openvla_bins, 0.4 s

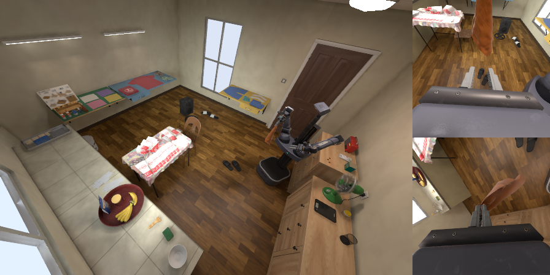R 855 -150 1686, -52 78 35, 72 17 67, 2. L 1051 119 1706, -73 -8 68, 61 -52 59, 30. Base. Camera 1563, 10 -70 -71

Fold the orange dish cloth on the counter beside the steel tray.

128 130 126 128 128 128 0 128 130 127 128 128 128 70 128 118 126
